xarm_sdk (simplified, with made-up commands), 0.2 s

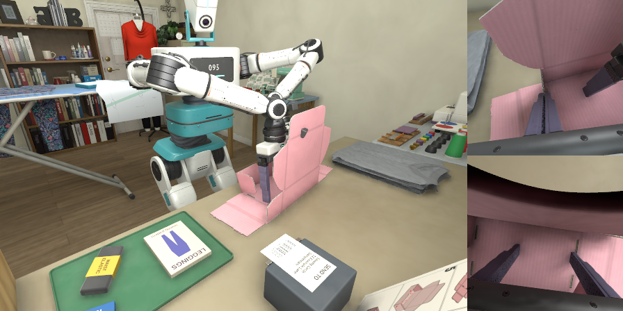R 525 -46 796, 14 1 -99, 10 -99 0, 109. L 507 115 826, 64 -3 -77, -4 -100 0, 2. Base. Camera 944 -595 1213, -69 60 -40, 66 75 0
right.set_servo_cartesian([525.1, -46.3, 796.2, -180.0, -8.2, 5.9])
right.set_gripper_position(721)
left.set_servo_cartesian([506.9, 115.3, 826.3, 179.8, -40.0, -2.0])
left.set_gripper_position(15)
base.move(0.0, 0.0, 0.0)

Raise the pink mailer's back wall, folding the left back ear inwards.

right.set_servo_cartesian([524.2, -47.3, 779.2, -179.8, -7.7, 5.0])
right.set_gripper_position(727)
left.set_servo_cartesian([511.0, 114.5, 818.9, 179.9, -38.8, -2.2])
left.set_gripper_position(2)
base.move(0.1, 0.0, 0.0)
